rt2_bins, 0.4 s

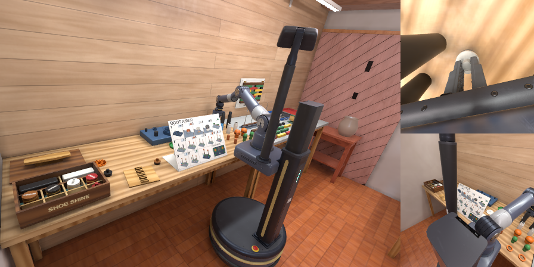R 659 -157 42, -12 12 -99, 72 69 0, 15. Base. Camera -592 1180 688, 68 -62 -39, -63 -77 12

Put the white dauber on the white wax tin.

0 129 128 197 128 128 128 233 128 128 128
